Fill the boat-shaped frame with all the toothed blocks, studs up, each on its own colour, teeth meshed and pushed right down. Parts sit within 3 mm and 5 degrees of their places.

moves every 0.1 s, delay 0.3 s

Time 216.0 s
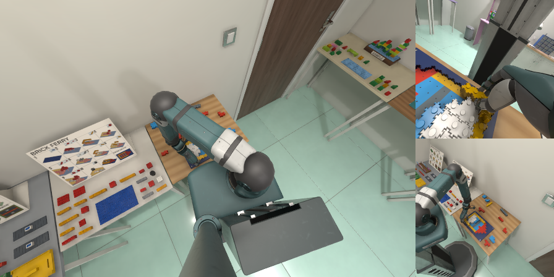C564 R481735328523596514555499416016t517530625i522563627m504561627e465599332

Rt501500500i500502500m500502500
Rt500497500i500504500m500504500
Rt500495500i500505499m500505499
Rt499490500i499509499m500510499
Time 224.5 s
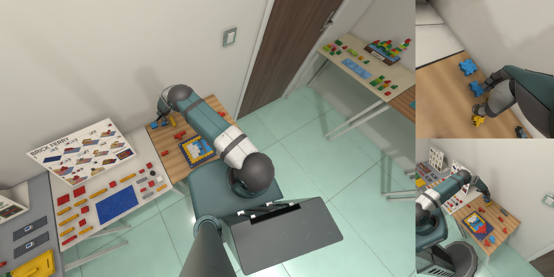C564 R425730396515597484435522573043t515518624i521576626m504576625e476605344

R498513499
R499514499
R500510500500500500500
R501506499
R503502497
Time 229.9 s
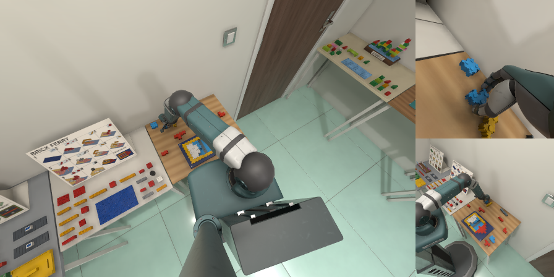C564 R423739397499600503432497573047t515516624i521578626m504578626e476611344

Rt501504500i500495500m500494500
hold
Rm500494500
Rt500503500i500497500m500493500
Rt500505500i500496500
Rt501507500m500493499
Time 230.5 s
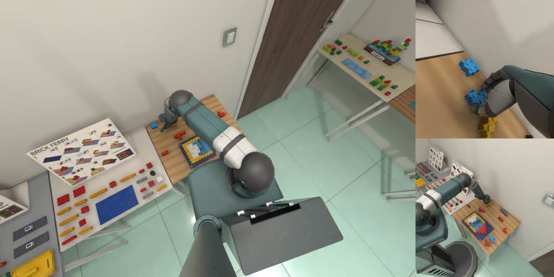C564 R423739397499600503432497573041t516517624i521574626m504574626e476611344

Rt501510499i500496499
Rt501512498
Rt500512498i501499499
Rt500513497
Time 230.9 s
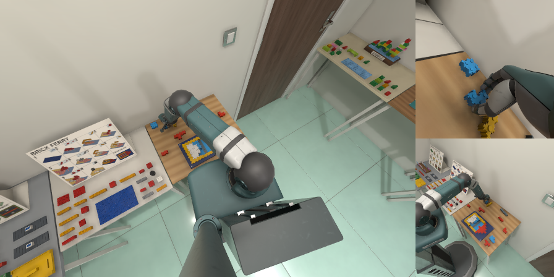C564 R423739397499600503432497573039t516517625i521572626m504571626e476611344

hold
hold
R500492500
R502483498
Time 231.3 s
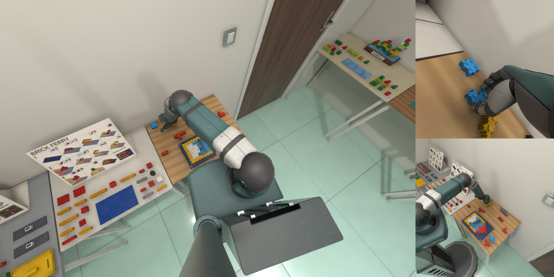C564 R423739397499600503432497573038t517520624i522573625m504572627e476611344

R510478492
R521479483
R531487475500501500500
R538495469
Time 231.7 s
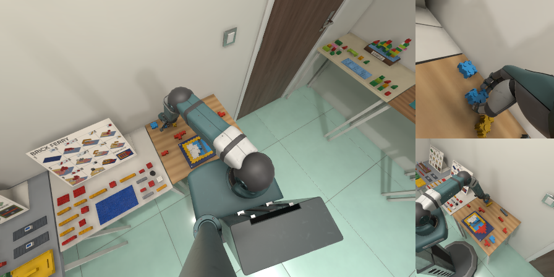C564 R425734395499600504432497573037t517520624i522573625m504573627e476604344

R543500466500501499500
R545501465499502499500
R546501463499502499500
R546500463500502499500
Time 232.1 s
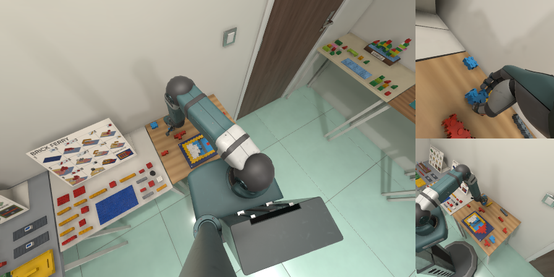C564 R440730383499600504433496574037t517520624i522573625m504573627e478594344

R546500463500503500500
R545501464500503500500
R544501465499503499500
R542501466499503499500
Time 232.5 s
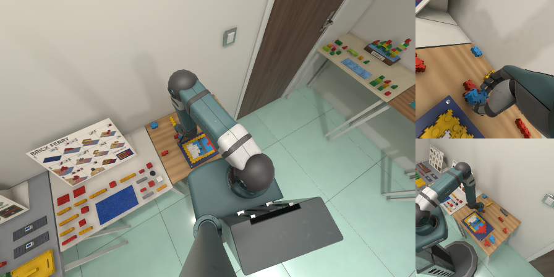C564 R459730367499600504436496576037t517520624i522573625m504573627e481590346

R543500466500504499500
R543500466500504499500
R536501472500504500500
R525501480500503500500
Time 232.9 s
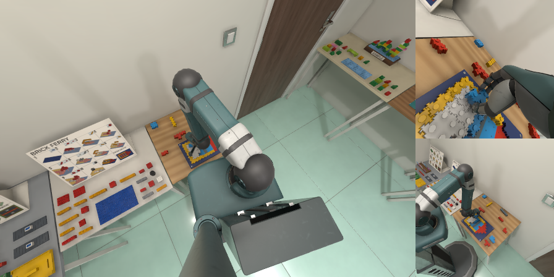C564 R477730352500600504439497579037t517520624i522573625m504573627e484593349

R513500490
R505500497
hold
hold
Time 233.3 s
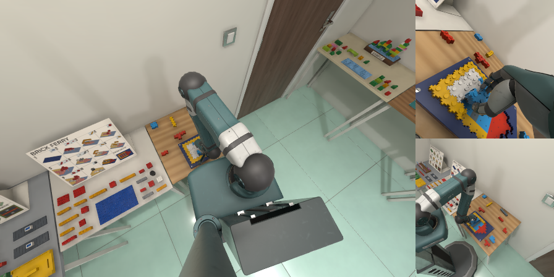C564 R488730343501600504443497582037t517520624i522573625m504573627e487599352

hold
hold
R500500500
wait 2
R501504499
R502508498501499500500
R502507499
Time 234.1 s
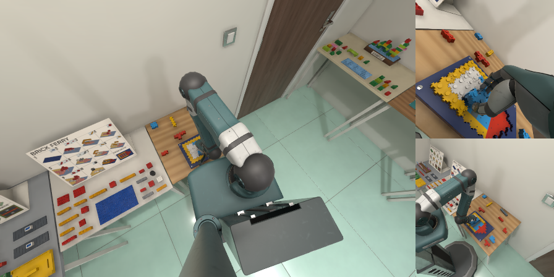C564 R489730343501600504443497582037t517520624i522573625m504573627e487599352

R501504499
R500502500
R500501501
R500501501
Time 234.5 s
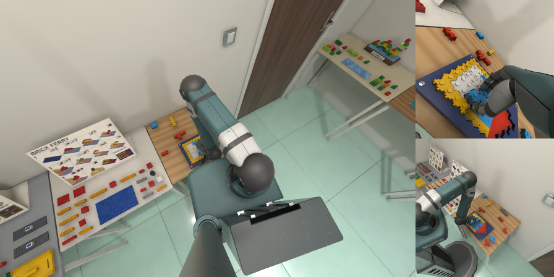C564 R489733343501600505442496582037t517520624i522573625m504573627e487602352

R499501500500499500500
R500501499
hold
R501501499500500500500
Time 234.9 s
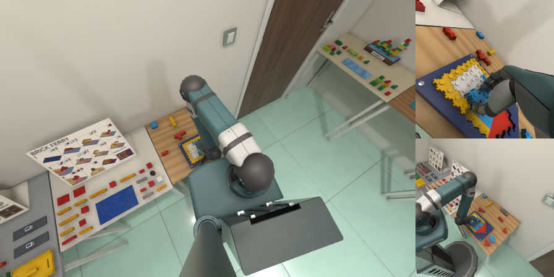C564 R489733343501600505442496581037t517520624i522573625m504573627e487602352

R501501500
R501503500
R500504500
R500504500
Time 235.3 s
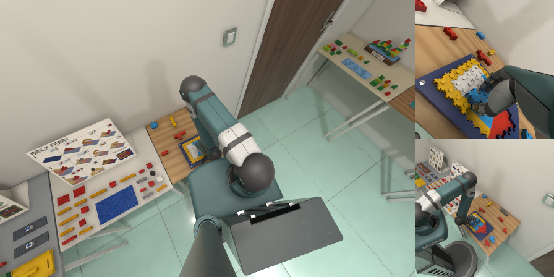C564 R489734343501600506442496581037t517521624i522573625m504573627e487603352

R500504500
hold
Rt497499500i498499500
Rt497498501i497498501m500494499
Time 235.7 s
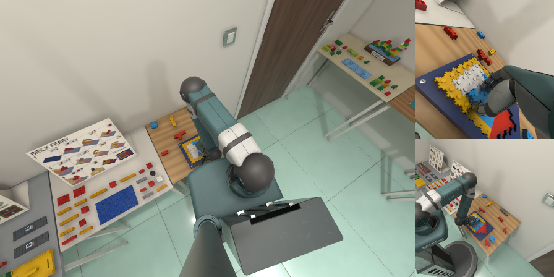C564 R489735343501600506442496581037t517521624i522573625m504573627e487604352

Rt496498502i497497501
Rt497500501m500496499
Rt500502499i501499499m500499500
Rt501501498i501502499m500502500
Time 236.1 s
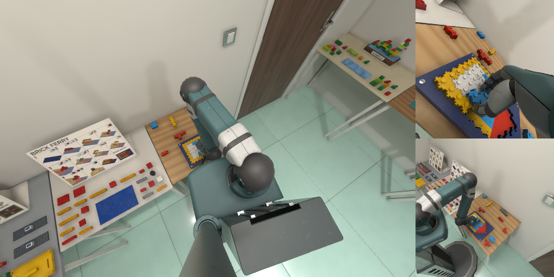C564 R489735343501600506442496581040t516517625i520573626m503572626e487604352

Rt501498499i502504499m500504500
Rt501496499i501506499m500506500
Rt500494500i501506500m501511500
Rt499497500i500506500
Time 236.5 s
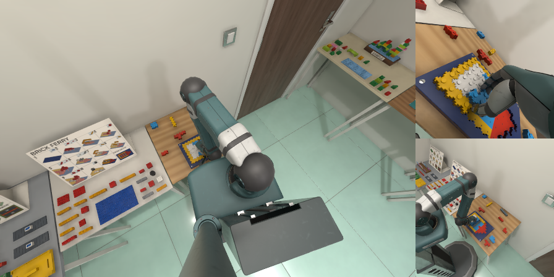C564 R489735343501600506442496581041t516517624i521575625m503573626e487605352

Ri500506501m501510500
R499499502
R498489502i500505500m501508500
R499479501500498498500i500504500
